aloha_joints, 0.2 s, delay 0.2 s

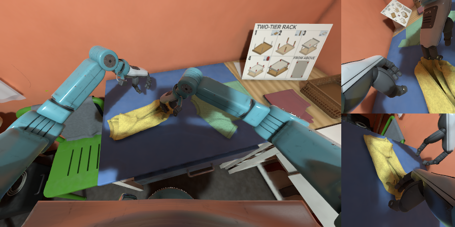R joints 64 17 -67 91 52 -74 10, 498 -1 836, -10 -14 -98, 58 79 -17, 36, tips 15 22 124, 21 73 125, 4 72 125. L joints 61 27 -43 85 57 -73 -9, 598 131 893, 0 0 -100, -70 71 0, 30, tips 15 -24 124, 21 -69 125, 4 -69 125. Torso joints 271. Base. Head 0 55. Camera 155 0 1315, 57 0 -82, 0 -100 0
[1.057, 0.471, -0.750, 1.482, 0.999, -1.265, -0.150, 0.31, 0.015, -0.024, 0.124, 0.021, -0.069, 0.125, 0.004, -0.069, 0.125, 1.125, 0.295, -1.163, 1.590, 0.904, -1.296, 0.182, 0.38, 0.015, 0.022, 0.124, 0.021, 0.073, 0.125, 0.004, 0.072, 0.125, 0.271, 0.000, 0.000, 0.000, -0.001, 0.959]

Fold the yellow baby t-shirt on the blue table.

[1.057, 0.470, -0.750, 1.482, 0.999, -1.266, -0.149, 0.31, 0.015, -0.024, 0.124, 0.021, -0.069, 0.125, 0.004, -0.069, 0.125, 1.061, 0.259, -1.155, 1.645, 0.679, -1.241, 0.436, 0.38, 0.015, 0.021, 0.124, 0.021, 0.072, 0.125, 0.004, 0.073, 0.125, 0.271, 0.000, 0.000, 0.000, -0.002, 0.958]
